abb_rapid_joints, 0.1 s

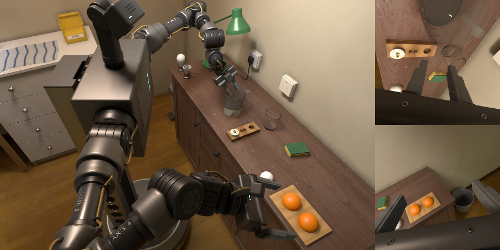R joints -4 99 26 137 -54 -26 -46, 509 -437 422, 90 4 -42, 4 -100 0, 110. L joints 96 52 -97 133 -73 -28 103, 507 277 203, 51 -12 -85, 79 46 41, 33. Torso joints 761. Base. Camera 298 -701 984, -2 69 -72, 100 1 -1
T_ROB_R: MoveAbsJ [-4.1,99.2,26.2,137.2,-53.7,-26.1,-45.6], vmax, fine, tool0;
T_ROB_R: g_MoveTo 110.0;
T_ROB_L: MoveAbsJ [96.2,52.3,-96.8,132.6,-72.9,-27.6,102.6], vmax, fine, tool0;
T_ROB_L: g_MoveTo 33.3;
Set_torso [761.3];
Set_base [0.0,0.0,0.0];

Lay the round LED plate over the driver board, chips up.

T_ROB_R: MoveAbsJ [-3.8,99.7,26.5,137.1,-53.9,-25.4,-45.1], vmax, fine, tool0;
T_ROB_L: MoveAbsJ [98.6,40.9,-104.6,123.9,-70.9,-19.5,106.6], vmax, fine, tool0;
Set_torso [757.9];
